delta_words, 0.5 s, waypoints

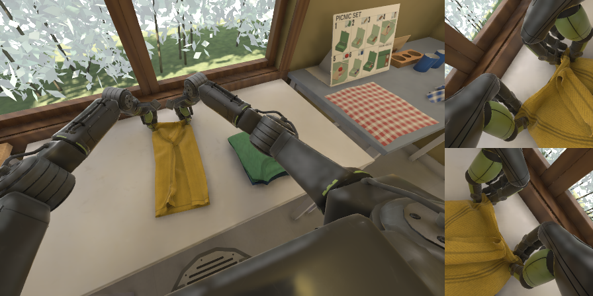R -159 529 557, 5 100 -5, -73 7 68, 2, tips 16 33 123, 20 52 124, 5 47 125, -13 47 122, -28 49 109. L -280 527 524, 1 100 -6, -9 -6 -99, 1, tips 14 -31 123, 18 -47 124, 5 -47 125, -13 -47 122, -27 -49 109. Base. Head -20 52. Camera 546, 0 79 61, 100 0 0

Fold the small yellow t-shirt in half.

R right 6 up 20 near 16 tipaway 1 close 2t501515495i499492497m500494497r500501500l500500500 L right 4 up 21 near 17 tipaway 1 close 1t503483495i502512495m499505497r500500500l500500500 B500500500
